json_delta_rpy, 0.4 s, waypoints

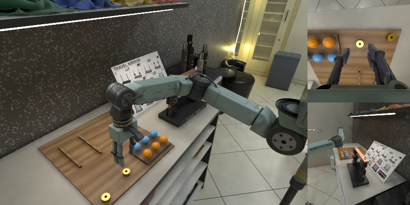R 677 340 101, -1 0 -100, 8 100 0, 51. Base. Camera 295 705 625, 50 -71 -50, -81 -59 1

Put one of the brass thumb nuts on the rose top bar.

{"arm": {"position": {"x": 0.0, "y": 4.1, "z": -65.3}, "rotation": {"roll": 0.4, "pitch": -0.3, "yaw": 0.5}}}
